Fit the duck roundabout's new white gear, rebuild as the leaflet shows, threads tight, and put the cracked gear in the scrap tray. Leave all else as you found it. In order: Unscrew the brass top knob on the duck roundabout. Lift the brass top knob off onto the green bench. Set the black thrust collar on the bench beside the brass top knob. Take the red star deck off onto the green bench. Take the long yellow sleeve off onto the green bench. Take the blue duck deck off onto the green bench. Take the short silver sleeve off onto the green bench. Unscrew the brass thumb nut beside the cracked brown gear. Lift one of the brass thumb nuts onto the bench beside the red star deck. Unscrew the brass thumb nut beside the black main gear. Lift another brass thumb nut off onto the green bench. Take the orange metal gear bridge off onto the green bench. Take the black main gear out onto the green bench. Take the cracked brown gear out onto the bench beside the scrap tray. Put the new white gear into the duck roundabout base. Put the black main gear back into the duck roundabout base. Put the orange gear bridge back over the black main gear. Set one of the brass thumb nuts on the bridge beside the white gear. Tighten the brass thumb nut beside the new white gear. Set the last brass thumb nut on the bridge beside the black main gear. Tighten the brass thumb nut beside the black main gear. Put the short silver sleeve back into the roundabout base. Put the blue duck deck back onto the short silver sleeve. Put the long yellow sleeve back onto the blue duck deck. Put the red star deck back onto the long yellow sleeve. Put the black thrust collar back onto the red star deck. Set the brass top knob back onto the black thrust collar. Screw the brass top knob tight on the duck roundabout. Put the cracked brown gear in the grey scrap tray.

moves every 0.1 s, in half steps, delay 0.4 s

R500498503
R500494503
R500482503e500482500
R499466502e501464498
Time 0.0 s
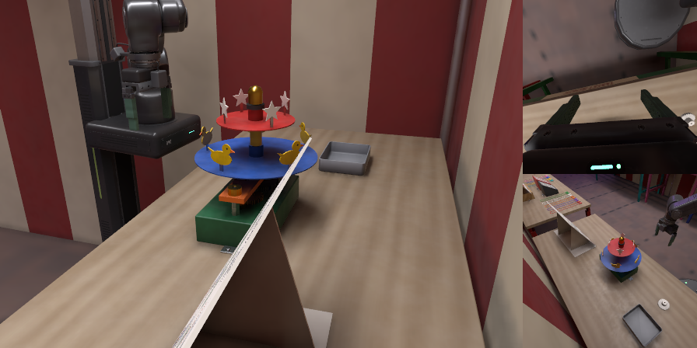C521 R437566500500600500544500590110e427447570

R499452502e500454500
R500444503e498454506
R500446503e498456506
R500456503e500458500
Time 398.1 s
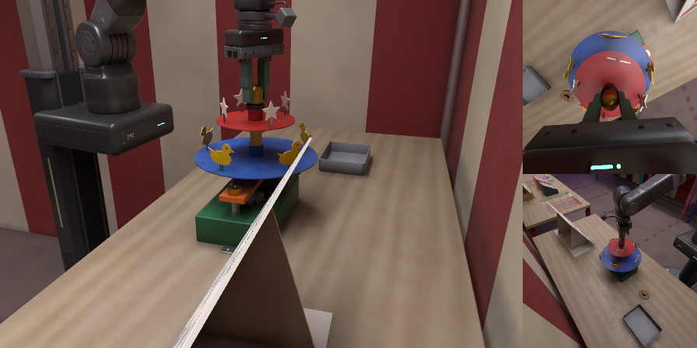C521 R499544460500600500428500431029e447435518

R498498503500610500500
R498498503500614500500
R499498502500614500500
R499498502500614500500
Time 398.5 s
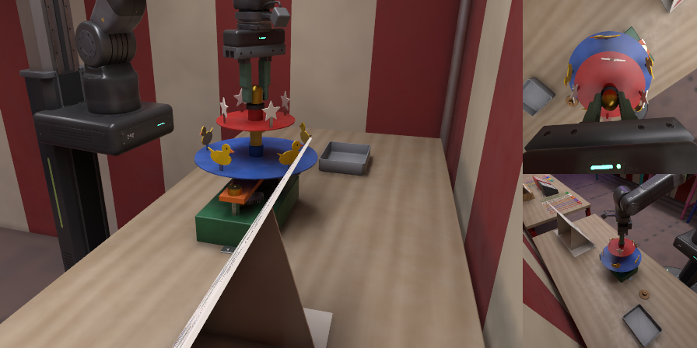C521 R499544460500600500409500458029e447435518

R499498502500614500500
R499498502500614500500
R499498502500614500500
R499498502500614500500
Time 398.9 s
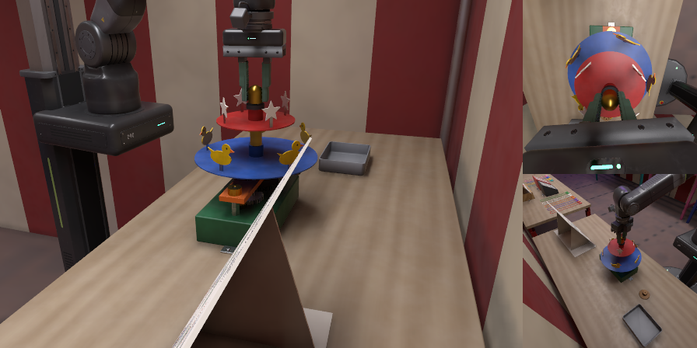C521 R499544460500600500408500539029e447435518

R499498502500614500500
R499498502500614500500
R499498502500614500500
R498498503498614499500
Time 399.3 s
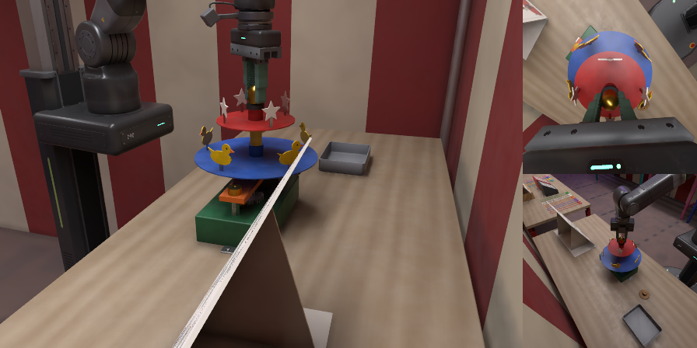C521 R499544460500600500468500595029e447435518

R498498503498614499500
R498498503500612500500
R498498503500612500500
R498498503500614500500
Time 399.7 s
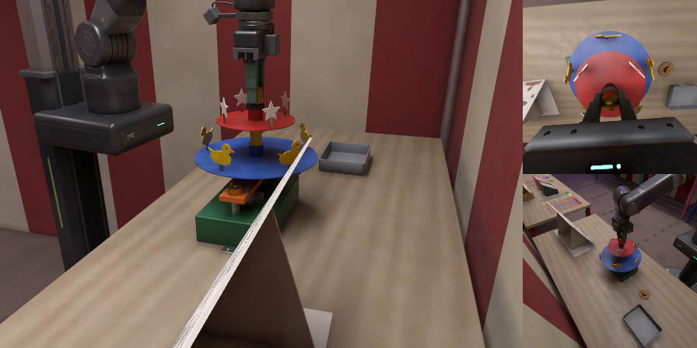C521 R499544460500600500549500587029e447435518

R498498503500614500500
R498498503500614500500
R498498503500614500500
R499498502500614500500
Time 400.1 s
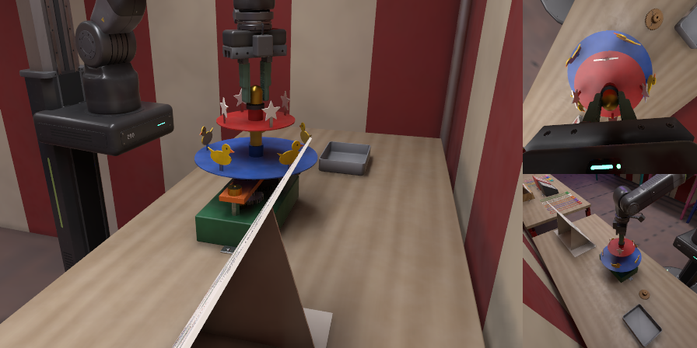C521 R499544460500600500597500523029e447435518

R499498502500614500500
R499498502500614500500
R499498502500614500500
R499498502500614500500
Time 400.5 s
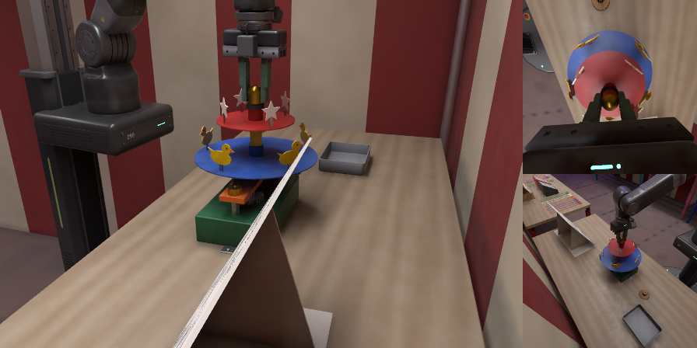C521 R499544460500600500582500443029e447435518

R499498502500614500500
R499498502500606500500
R499498502500568500500
hold
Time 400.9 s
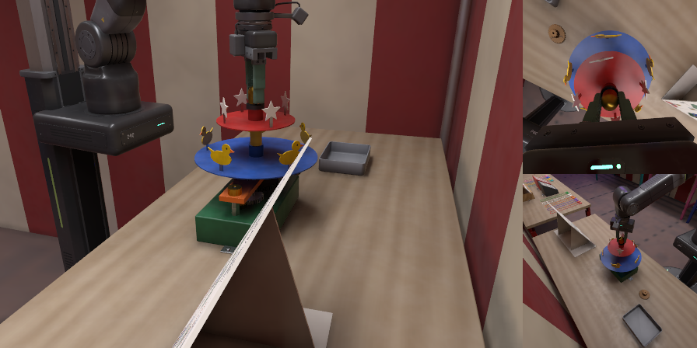C521 R499544460500600500513500401029e447435518

hold
hold
R499498502500500500514
hold
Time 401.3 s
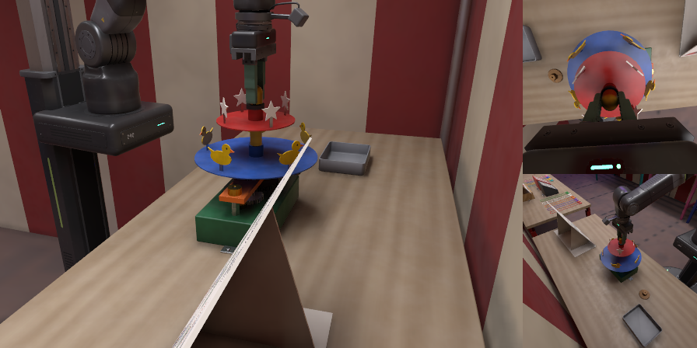C521 R499544460500600500463500407029e447435518

hold
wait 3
R498498503498476499500
R498498503498430499500
R499498502500398500500
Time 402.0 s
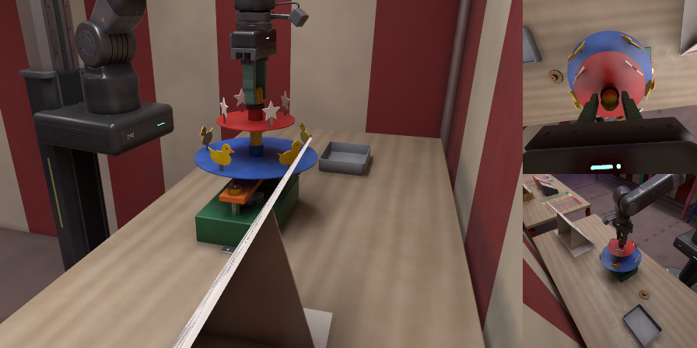C521 R499544460500600500463500407043e447435518

R499500502500388500500
R499500502500386500500
R499498502500386500500
R499498502500386500500
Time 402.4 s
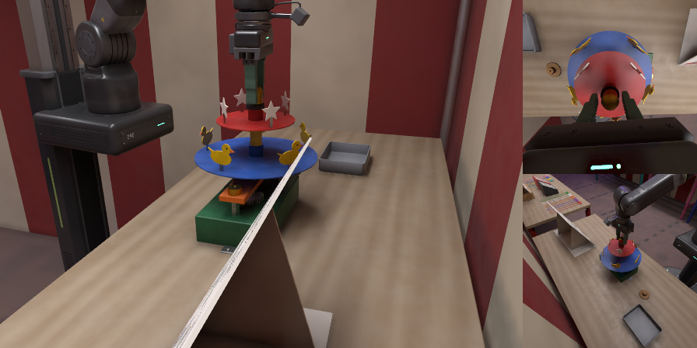C521 R499544460500600500495500400043e447435518

R497498500500386500500
R497498500500388500500
R499498502500388500500
R499500502500386500500
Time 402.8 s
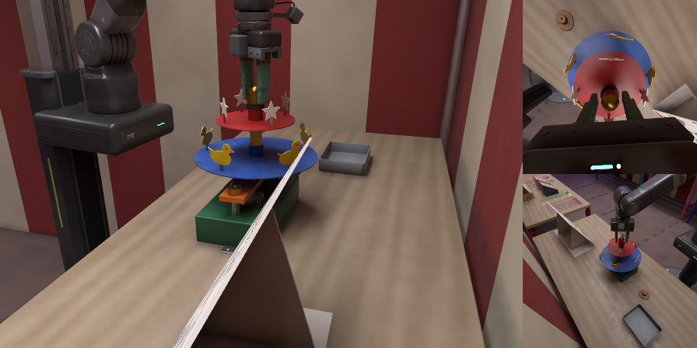C521 R499544460500600500571500429043e447435518

R499500502500386500500
R499498502500386500500
R499498502499386502500
R499498502500386500500
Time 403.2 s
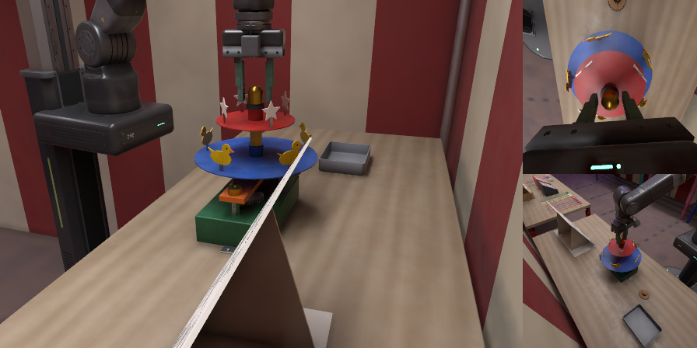C521 R499544460500600500600500504043e447435518

R498498503500386500500
R499498502500386500500
R499498502500386500500
R499500502500388500500
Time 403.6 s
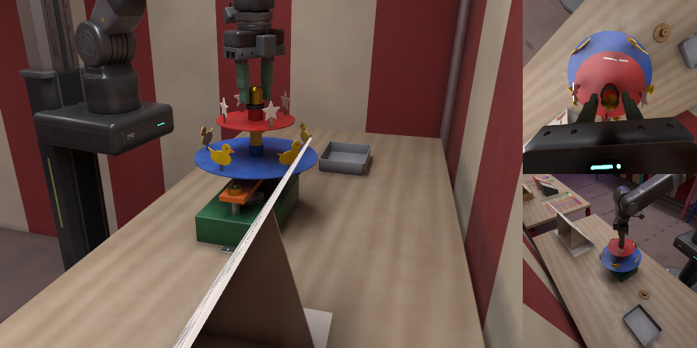C521 R499544460500600500563500577043e447435518

R499498502498388499500
R499498502498386499500
R499498502500386500500
R499500502500386500500
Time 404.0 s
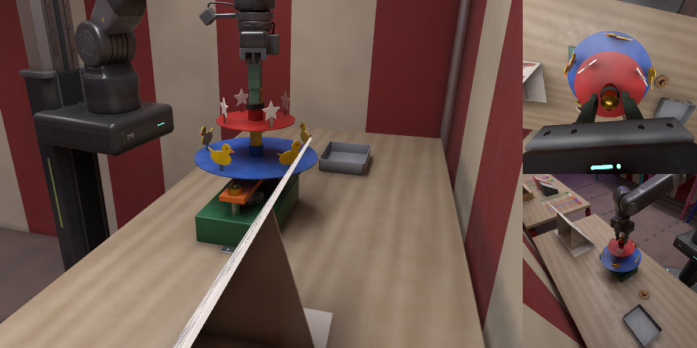C521 R499544460500600500485500599043e447435518

R499500502500386500500
R496498502500386500500
R499498502500386500500
R499498502500388500500
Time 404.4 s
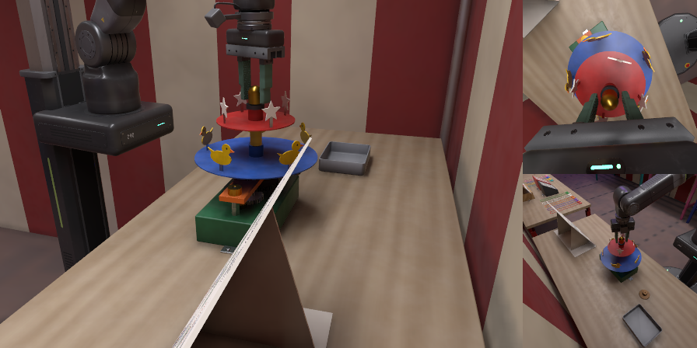C521 R499544460500600500417500555043e447435518

R499498502498388499500
R499498502498412499500
R499498502500454500500
hold
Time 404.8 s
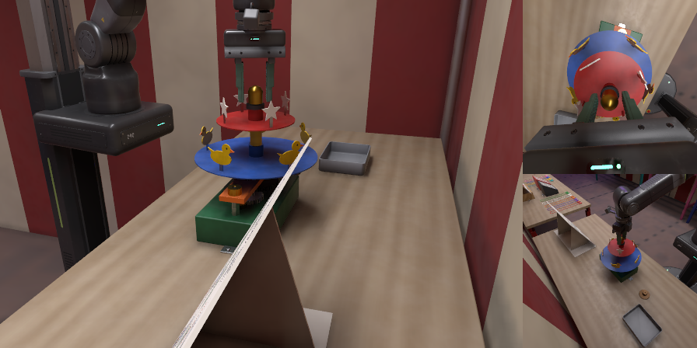C521 R499544460500600500403500475043e447435518

hold
R499498502500502500460
R498498503500502500460
R499498502500500500460
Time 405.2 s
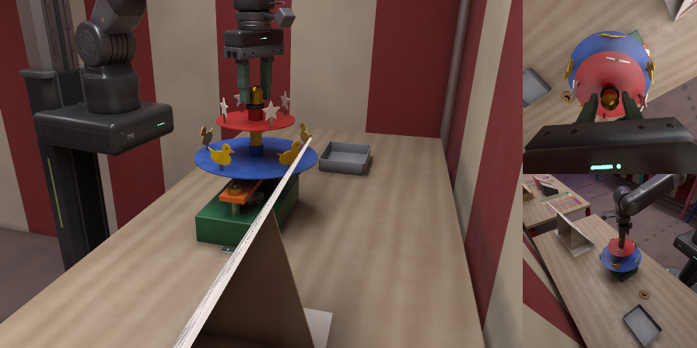C521 R499544460500600500428500431043e447435518

hold
R497500500500500500461
hold
R499500502500524500500
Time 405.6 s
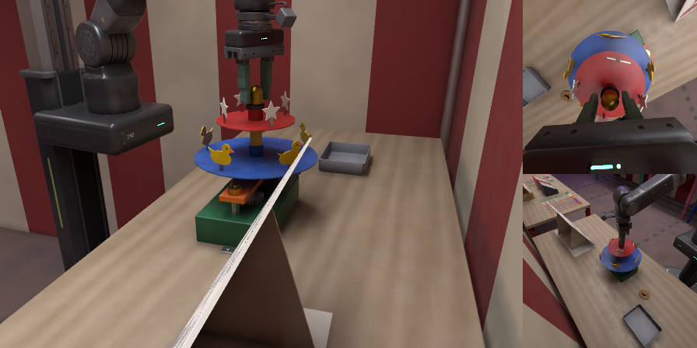C521 R499544460500600500427500431043e447435518

R499500502500568500500
R499500502500598500500
R499500502500608500500
R499500502500610500500
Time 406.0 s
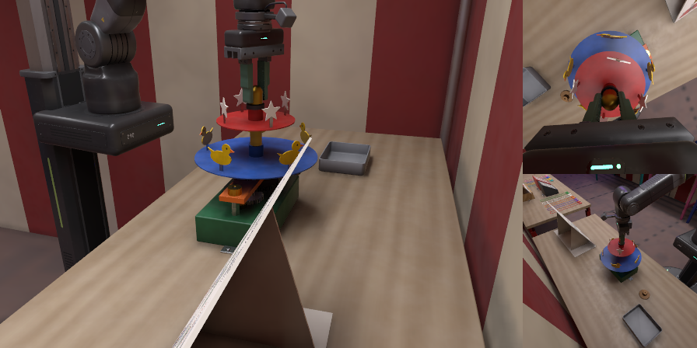C521 R499544460500600500426500432029e447435518

R499500502500610500500
R499500502500610500500
R499500502500610500500
R499500502500610500500
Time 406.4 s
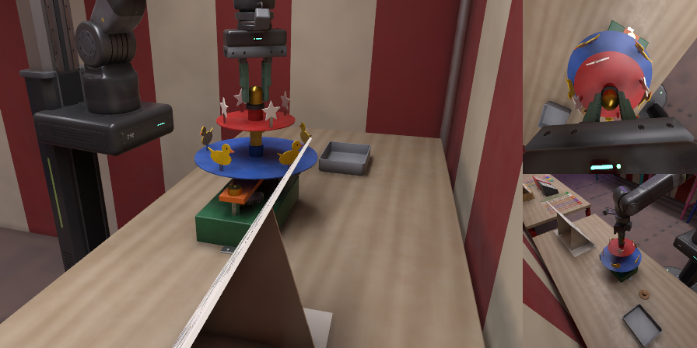C521 R499544460500600500400500496029e447435518

R499500502500610500500
R499500502500612500500
R499500502500612500500
R498500503500588500500
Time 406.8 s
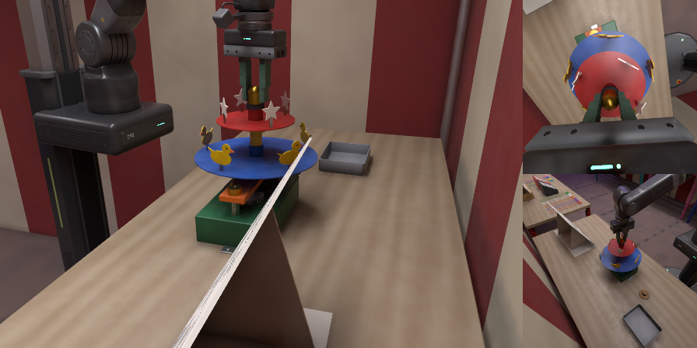C521 R499544460500600500428500569029e447435518

R496500502500548500500
hold
hold
hold
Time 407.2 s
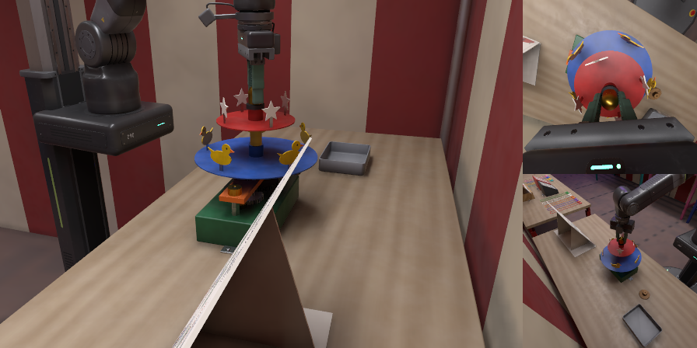C521 R499544460500600500497500600029e447435518

R499498502500504500522
hold
hold
hold
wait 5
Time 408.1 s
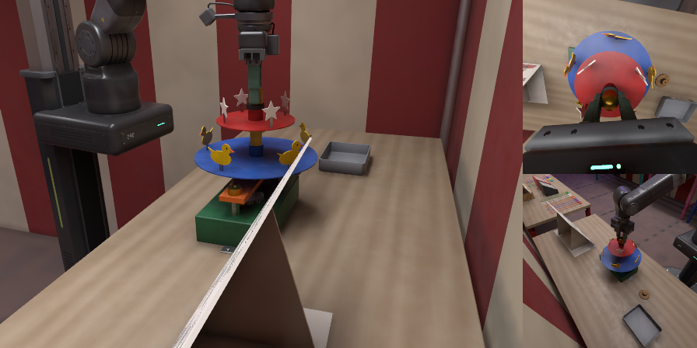C521 R499544460500600500508500600029e447435518

hold
R499486502
R498464503
R500446507500498500500
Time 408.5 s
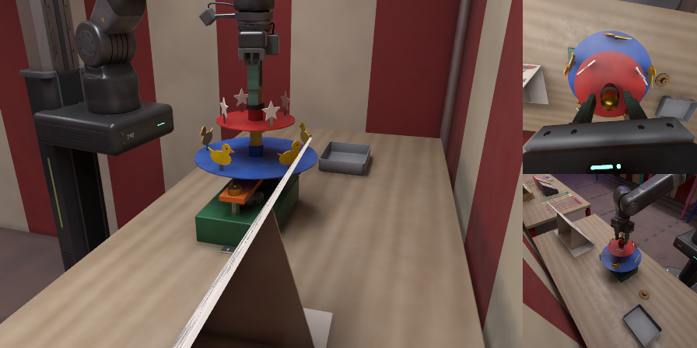C521 R499544460500600500510500600051e447435518

R502440514499494502500
R507448535499488504493
R514458562501480506500
R520476587501472506500
R526492599500466503500
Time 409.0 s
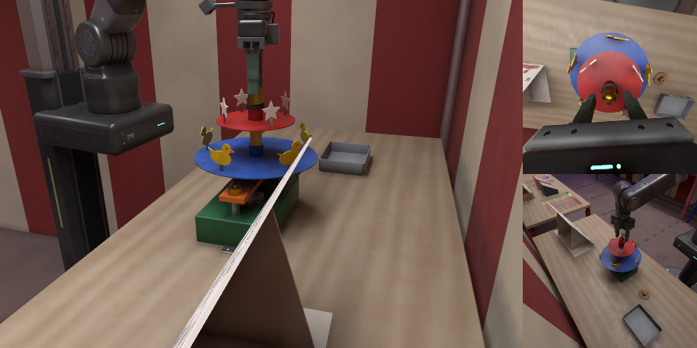C521 R499536461500600500509500600051e444432521

R526518599500466497500
R523546589503470490500
R522570578505474484500
R522582568506478482500
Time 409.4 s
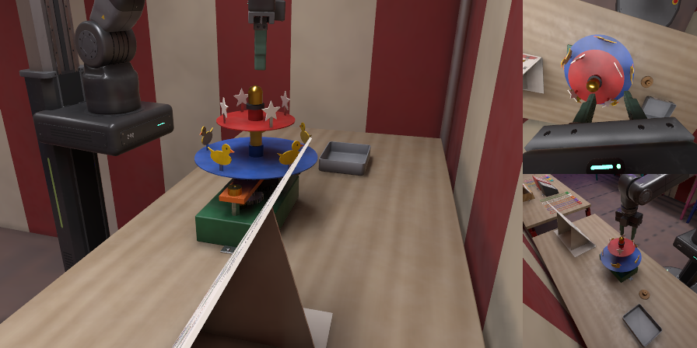C521 R502529475496600500492500600044e442429530

R521588563505484484500
R519592559505490486500
R520592554504494488500
R520594547503498492500
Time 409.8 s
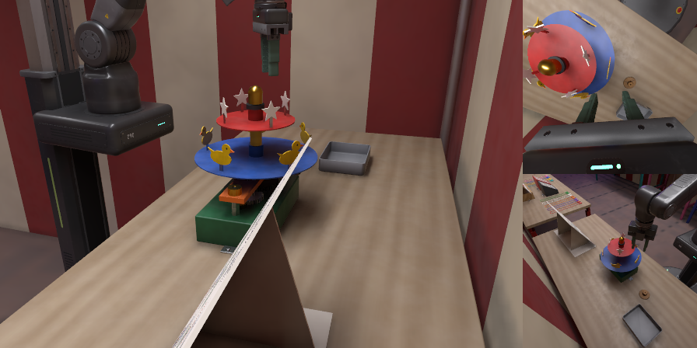C521 R508540493504600501471500596044e444428536

R521598543502504497500
R521600538501510498500
R521598535500512500500
R519594531500512500500
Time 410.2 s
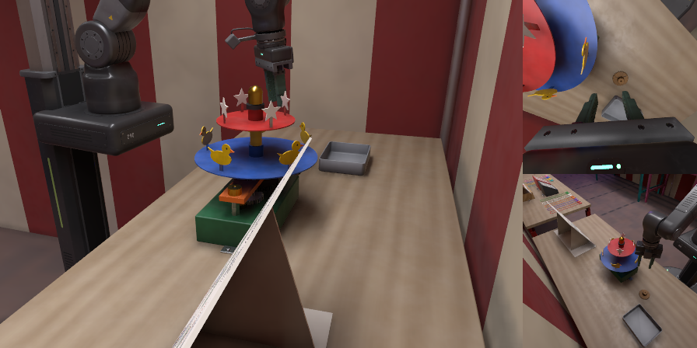C521 R513560505513599505464500593044e455434536

R515582526500510500500
R509564519500506500500
R504540511
hold
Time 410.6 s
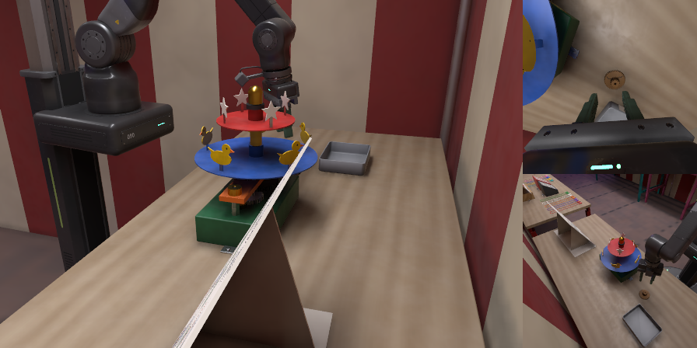C521 R518582513513599504471500596044e470446537

R500500500
hold
hold
hold
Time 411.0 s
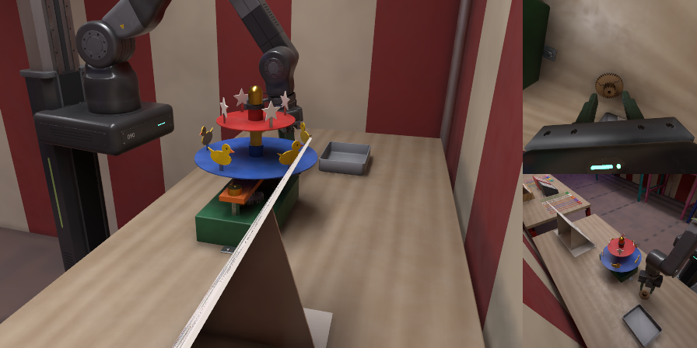C521 R520594516513599504474500597044e477453538

hold
R498498499
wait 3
R498514499
R498530499
R498536499
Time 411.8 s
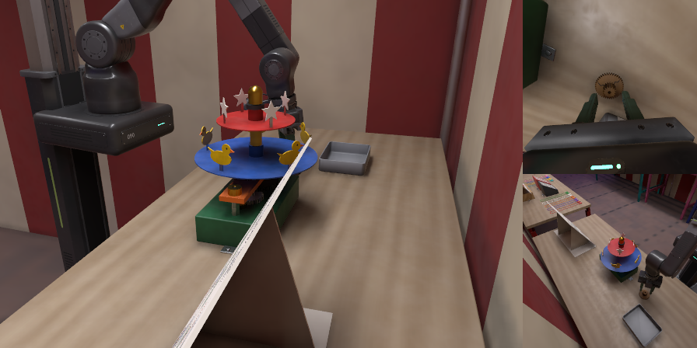C521 R520594516513599504474500597044e477452537

R498530499
R497518500
hold
hold
hold
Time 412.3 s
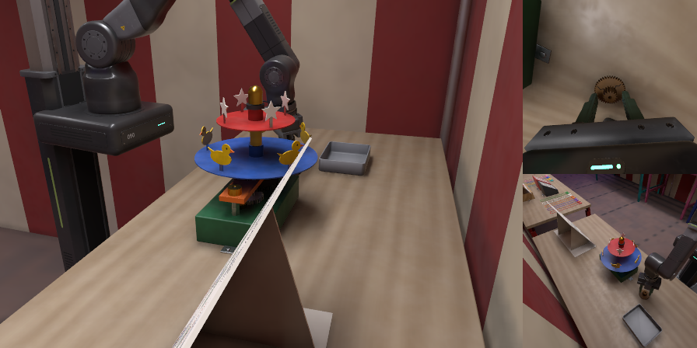C521 R520600516513599504474500597044e481457536

R497500500500502500460
R497500500500502500460
R499498502500500500460
R500498500
